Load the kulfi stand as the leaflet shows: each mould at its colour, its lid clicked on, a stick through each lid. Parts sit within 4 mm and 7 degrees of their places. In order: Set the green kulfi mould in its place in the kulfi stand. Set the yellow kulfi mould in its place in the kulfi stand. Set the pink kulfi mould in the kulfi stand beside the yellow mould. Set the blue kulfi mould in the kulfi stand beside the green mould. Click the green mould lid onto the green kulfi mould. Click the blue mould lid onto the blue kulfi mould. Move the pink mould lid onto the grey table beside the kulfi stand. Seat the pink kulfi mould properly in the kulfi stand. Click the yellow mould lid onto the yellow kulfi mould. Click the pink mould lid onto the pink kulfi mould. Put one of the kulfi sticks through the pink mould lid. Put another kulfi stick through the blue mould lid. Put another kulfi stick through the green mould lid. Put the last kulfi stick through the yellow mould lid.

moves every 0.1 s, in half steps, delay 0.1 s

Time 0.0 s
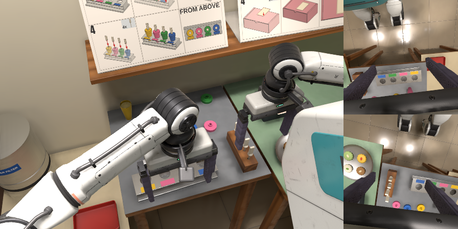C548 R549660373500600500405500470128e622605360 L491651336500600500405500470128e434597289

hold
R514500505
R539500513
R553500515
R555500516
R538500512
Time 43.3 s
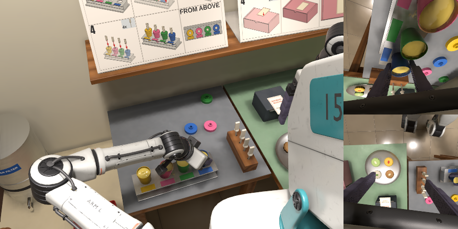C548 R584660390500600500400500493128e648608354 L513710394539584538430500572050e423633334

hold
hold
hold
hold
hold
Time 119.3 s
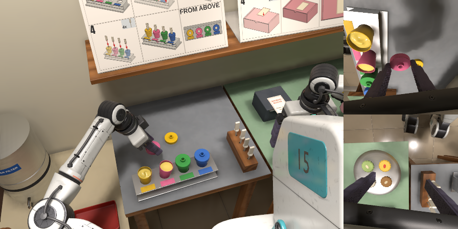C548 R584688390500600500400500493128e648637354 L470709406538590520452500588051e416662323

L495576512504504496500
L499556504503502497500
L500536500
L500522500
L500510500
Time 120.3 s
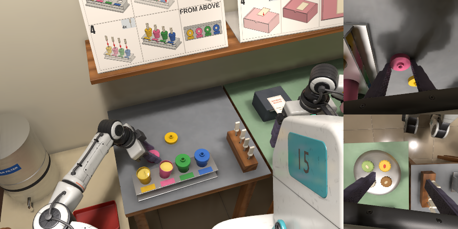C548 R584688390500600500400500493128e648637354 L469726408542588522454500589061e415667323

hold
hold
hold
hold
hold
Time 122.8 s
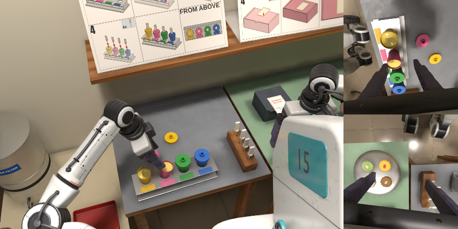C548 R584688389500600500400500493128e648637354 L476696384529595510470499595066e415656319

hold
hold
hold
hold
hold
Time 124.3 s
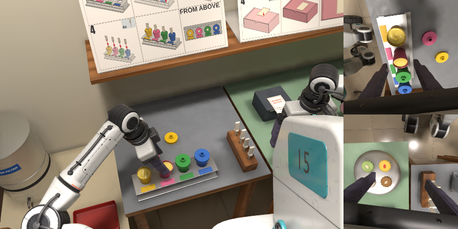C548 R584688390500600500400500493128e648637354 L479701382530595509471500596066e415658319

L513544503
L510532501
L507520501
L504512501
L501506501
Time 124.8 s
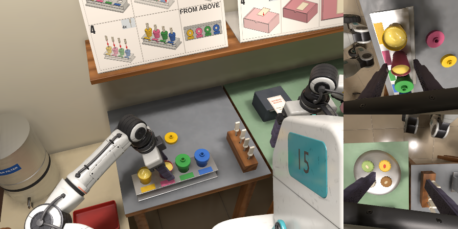C548 R584688390500600500400500493128e648637354 L482710383530595509471500596066e415660320

hold
hold
L500500500500500500460
L500500500500500500460
L500500500500500500460
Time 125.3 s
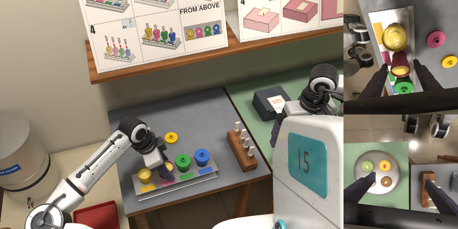C548 R584688390500600500400500493128e648637354 L482711383530595509471500596066e415660320

hold
hold
L500500500500500500460
L500500500500500500490
L500500500500500500490
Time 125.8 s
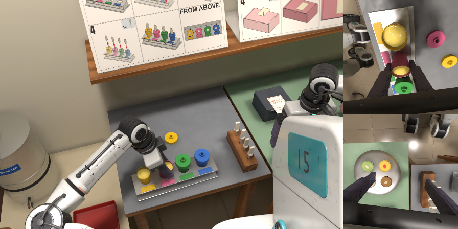C548 R584688390500600500400500493128e648637354 L482711383530595509471500596044e415660320

L500500500500500500490
hold
hold
hold
hold
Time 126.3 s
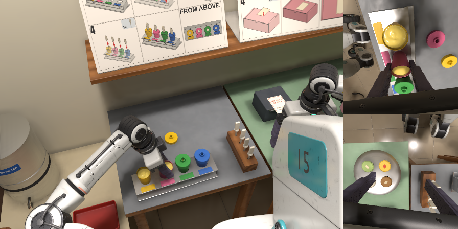C548 R584688390500600500400500493128e648637354 L482711383530595509471500596044e415660320

hold
L500498500
L500496500500500497500
L499492501502500494500
L497490500504500490500
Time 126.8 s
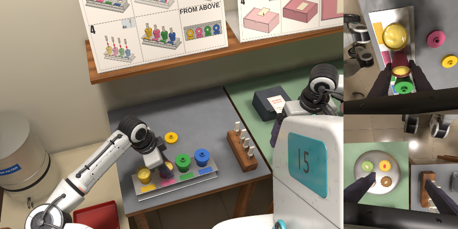C548 R584689390500600500400500493128e648637354 L482710383531595509471501596044e414661319

L499490499503500487500
L499492499505500486500
L497496500505500486500
L497496500503500487500
L497496500504500490500
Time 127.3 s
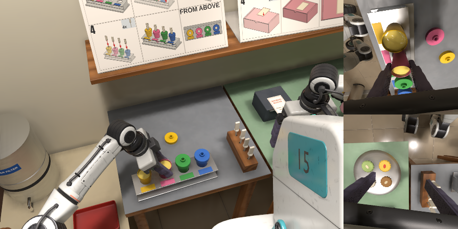C548 R584688390500600500400500493128e648637354 L481708383543590513471500596044e412663313

L499498499502500491500
hold
hold
hold
L499502501
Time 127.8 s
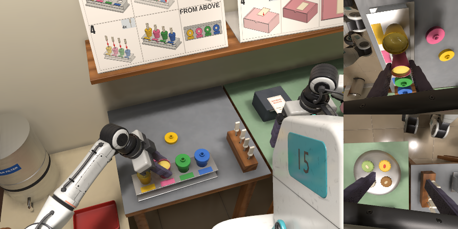C548 R584688390500600500400500493128e648637354 L481708383547587514471500596044e411664311

L499506501
L500508500
L500508500
L500506500
L500506500
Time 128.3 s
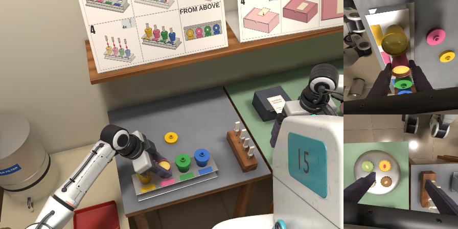C548 R584688390500600500400500493128e648637354 L481710383547587514471500596044e411665311

L500506500
L500504500500500500514
hold
hold
hold
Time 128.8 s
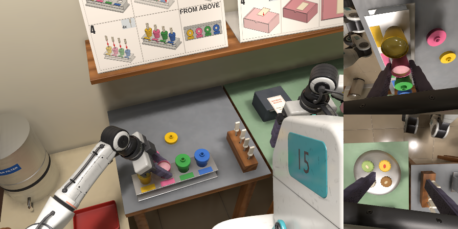C548 R584688390500600500400500493128e648637354 L481711383547587514471501596044e411665311

hold
hold
hold
hold
hold
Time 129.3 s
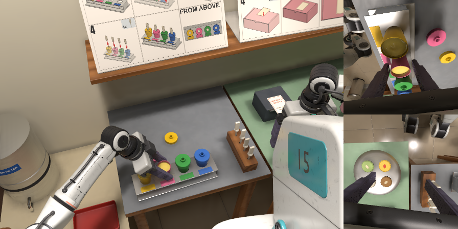C548 R584688390500600500400500493128e648637354 L481711383547587514471500596058e411665311

hold
hold
hold
hold
hold
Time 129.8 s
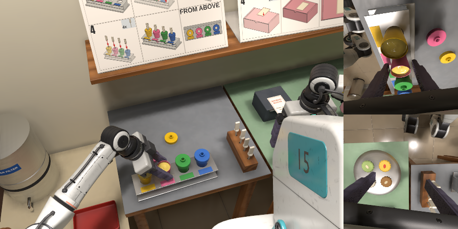C548 R584688390500600500400500493128e648637354 L481711383547587514471500596058e411665311

hold
hold
hold
hold
hold
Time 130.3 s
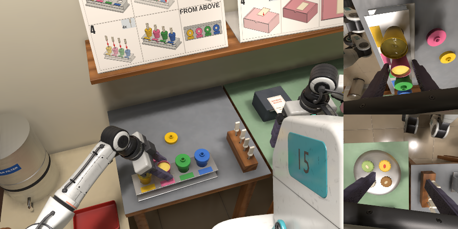C548 R584688390500600500400500493128e648637354 L481711383547587514471500596058e411665311

hold
hold
hold
hold
hold
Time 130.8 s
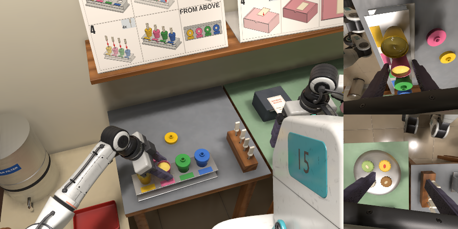C548 R584688390500600500400500493128e648637354 L481711383547587514471500596058e411665311

hold
hold
hold
hold
hold
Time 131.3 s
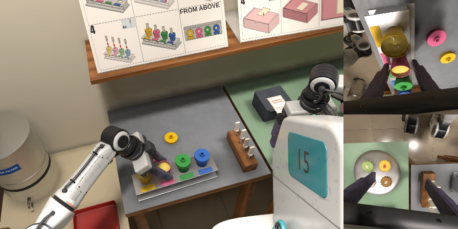C548 R584688390500600500400500493128e648637354 L481711383547587514471500596058e411665311

hold
hold
hold
hold
L500486500
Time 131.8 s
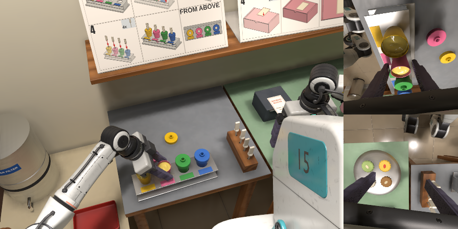C548 R584688390500600500400500493128e648637354 L481711383547587514471500596058e411665311

L500472500
L500468500e501484501
L500470500
L501472508500498500500
L501476523501494499516
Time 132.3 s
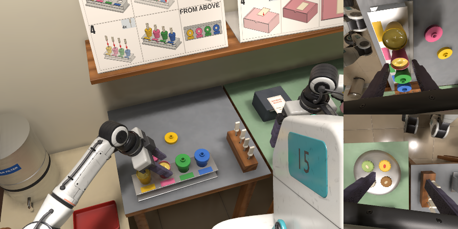C548 R584688390500600500400500493128e648637354 L481704383547587514471500596058e412662312

L501474547501490499500
L501474568500486500500
L501490581499484501500
L500510588500482503500
L498530587499480504500e527492551
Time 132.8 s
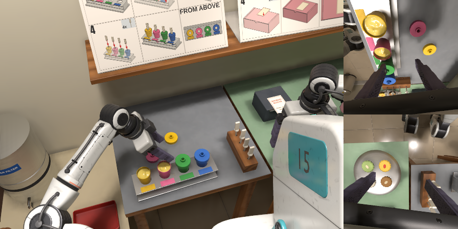C548 R584689390500600500400500493128e648637354 L481699400545587519460501592074e417659325

L498544581499480504500e527494545
L499548577500482503500
L500548572501484501500
L499540561503488500500
L500528545503492500500
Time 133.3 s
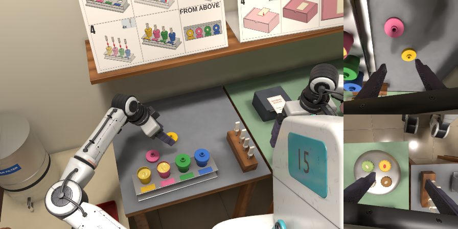C548 R584688390500600500400500493128e648637354 L481710421540589524446501584074e425660337

L500514524
L501504508501498501500
hold
hold
hold
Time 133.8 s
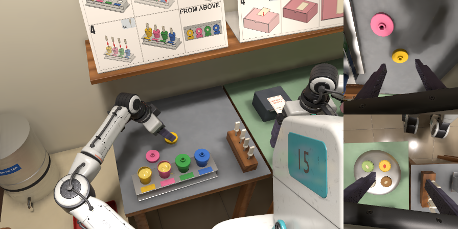C548 R584688390500600500400500493128e648637354 L481713425539588526444500583074e426661339

hold
hold
L507526507
L518550513
L524556516
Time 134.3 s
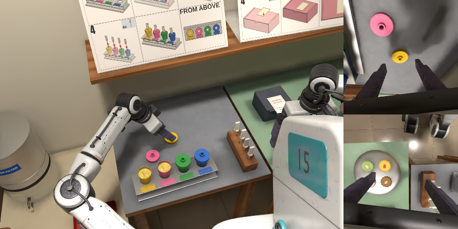C548 R584688389500600500400500493128e648637354 L482717426539589526444500583074e427663340

L522548514
L515534510
L507520507
L503508503e501498501
Le500496500
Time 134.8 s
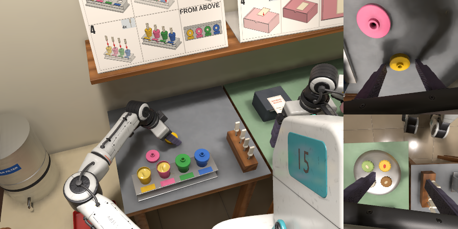C548 R584688390500600500400500493128e648637354 L486726429539589526444500583074e429666343

hold
L500500500500500500460
L500500500500500500460
L500500500500500500460
hold
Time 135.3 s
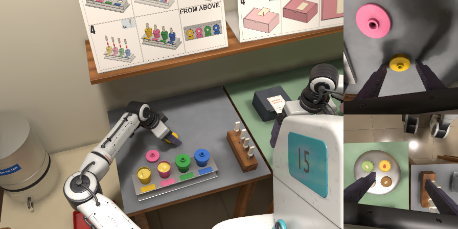C548 R584689390500600500400500493128e648637354 L486726429538588526444500583074e429666343

L500500500500500500460
L500500500500500500460
L500500500500500500490
L500500500501500499490
L500500500500500500490
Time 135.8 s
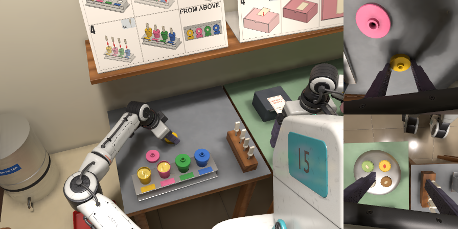C548 R584688390500600500400500493128e648637354 L486726429539588526444500583051e429666343

L500500500500500500500
hold
hold
hold
hold
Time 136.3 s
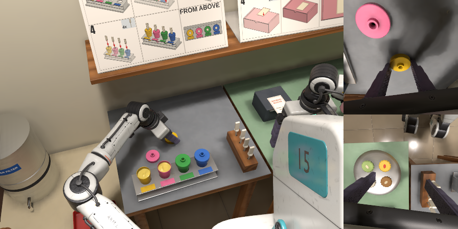C548 R584688390500600500400500493128e648637354 L486726429539588527444500583051e429666343

hold
hold
hold
hold
hold
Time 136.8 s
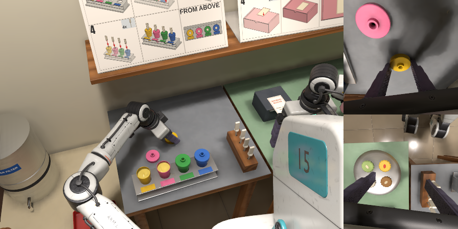C548 R584688390500600500400500493128e648637354 L486726429539588527444500583051e429666343

hold
hold
L499486499
L495472493499500501500
L486462474497504503500
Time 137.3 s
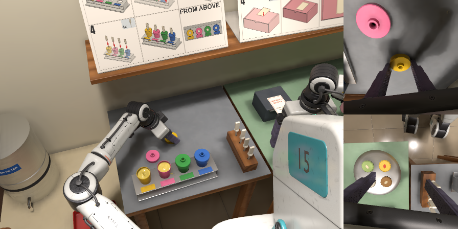C548 R584689390500600500400500493128e648637354 L486724429539588527444500583051e429665342

L477458453496508504500
L468448437495512506500e474470463
L463440427495516509500
L460436422494518510500
L460438419492522509500
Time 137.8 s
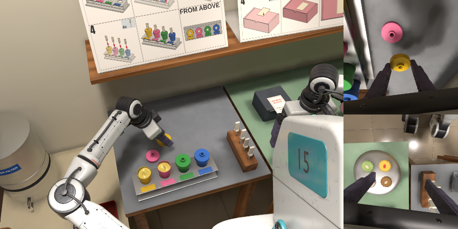C548 R584689390500600500400500493128e648637354 L478710414535591520452499588051e421658332

L459444416494524510500
L461452412494524510500
L464466404494522510500
L467480401495518509500
L475492417496512507500e478504446
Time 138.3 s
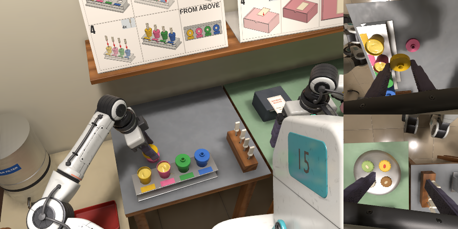C548 R584689390500600500400500493128e648637354 L468698390530595510471499596051e414657318

L483500437496508504500
L494504465
L498502487499502501500
L499502499499500501500
hold
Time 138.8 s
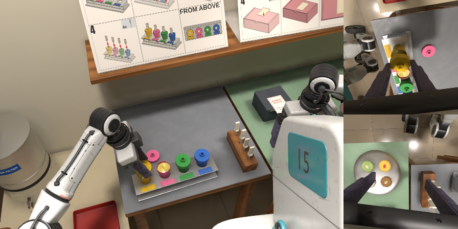C548 R584688390500600500400500493128e648637354 L465698378527596507476500597051e412658312

hold
hold
hold
hold
hold
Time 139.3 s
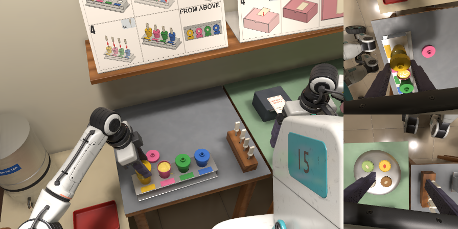C548 R584688390500600500400500493128e648637354 L465698378527596507475500597051e412658312

hold
hold
hold
hold
hold
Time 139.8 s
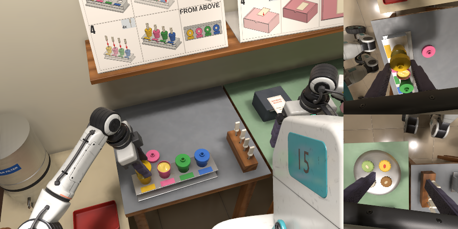C548 R584688390500600500400500493128e648637354 L465698378527596507475500597051e412658312

L506508500
L510518498
L507520498
L501516501
L500510500
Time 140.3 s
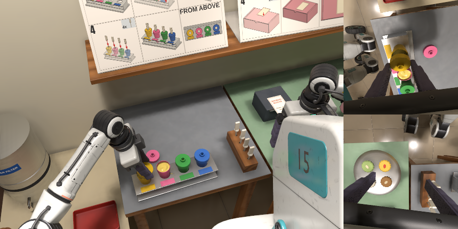C548 R584688390500600500400500493128e648637354 L466701378527596507475500597051e412659312

L500506500
L497502500
L493502499
L491500498
L491500498
